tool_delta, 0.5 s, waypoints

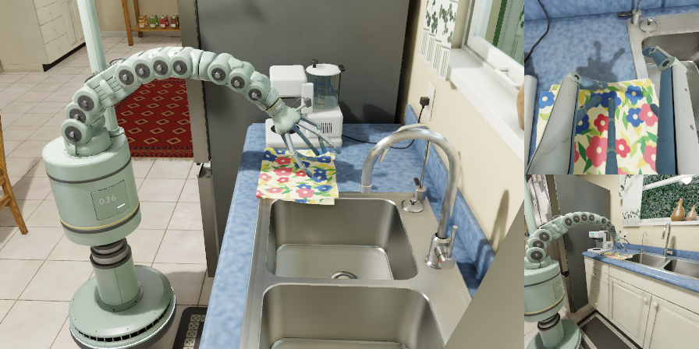R 162 689 1325, 64 76 -8, -70 54 -47, 73, tips 0 -22 191, 91 -29 192, 53 73 191, -9 13 192, -26 -8 191. Camera 1707, -1 49 87, 100 2 0

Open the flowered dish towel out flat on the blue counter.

R442545431491493495499t500500500i500500500m500500500r500500500l500500500
